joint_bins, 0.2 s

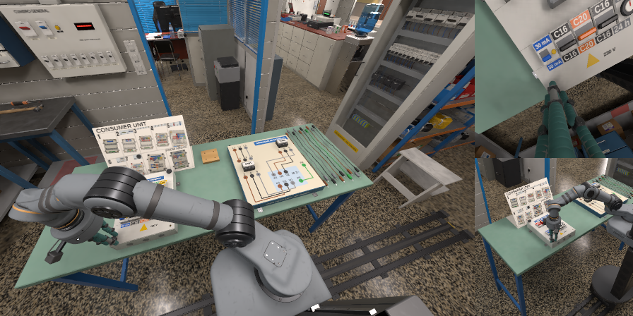R joints -38 -33 51 64 -23 78 38, 341 541 76, 2 -1 -100, 20 -98 1, 24. Torso joints 763. Base. Camera 16 145 737, 65 -21 -73, -30 -95 0

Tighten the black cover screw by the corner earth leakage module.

125 133 128 127 127 130 180 23 128 128 128 128
